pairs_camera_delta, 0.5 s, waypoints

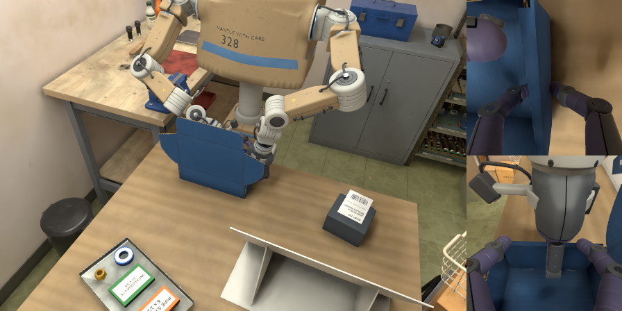R 58 12 1146, 77 62 16, -36 63 -69, 83, tips 0 -50 146, 0 49 147. L 64 77 1182, -20 68 71, 91 39 -12, 14, tips 0 13 145, 0 -17 146. Base. Camera 887, 4 -73 -68

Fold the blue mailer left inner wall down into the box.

R: position x=+3 y=+7 z=+3 index index_x=+0 index_y=+0 index_z=-1 | L: position x=+3 y=+2 z=+0 rotation rx=+0.1 ry=-0.4 rz=-0.3 grip=-14 thumb thumb_x=+0 thumb_y=-20 thumb_z=-10 index index_x=+0 index_y=+31 index_z=-16
